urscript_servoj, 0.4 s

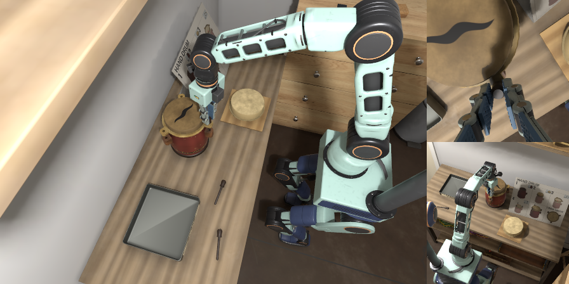R joints 1 19 3 96 -1 64 24, 516 12 224, 1 0 -100, -38 -93 -1, 17. Torso joints 280. Base. Camera 344 481 950, 15 -46 -88, -96 -28 -2
servoj([0.0217, 0.3367, 0.0539, 1.6751, -0.0152, 1.1169, 0.4227])
rq_move(223)
set_torso([0.280])
set_base([0.000, 0.000, 0.0000])

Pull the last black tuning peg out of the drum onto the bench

servoj([0.0930, 0.3278, 0.1449, 1.6686, -0.0499, 1.1322, -0.1147])
rq_move(255)
